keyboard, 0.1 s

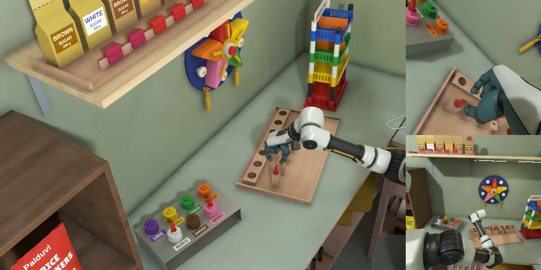R 140 1116 1153, -3 100 1, -90 -3 43, 12, tips 15 28 124, 15 66 125, 6 43 74, -10 40 66, -21 39 60. Base. Camera 1250, -7 65 76, 99 10 0

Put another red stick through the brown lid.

> f12 s1 x4 thumb 0 4 0 index 0 -4 0
